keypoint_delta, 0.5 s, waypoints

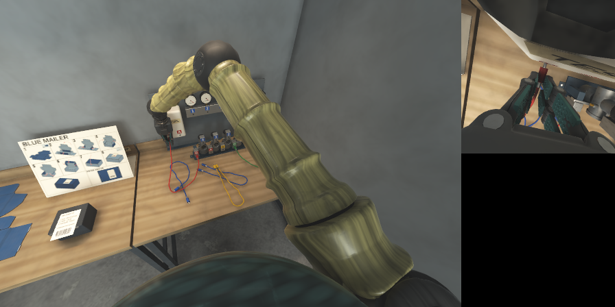R -357 600 732, -5 99 15, 95 0 32, 12. Base. Head -17 44. Camera 760, 0 69 72, 100 0 0

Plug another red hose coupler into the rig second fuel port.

R496494512512500506489500498 B500500500 E500500
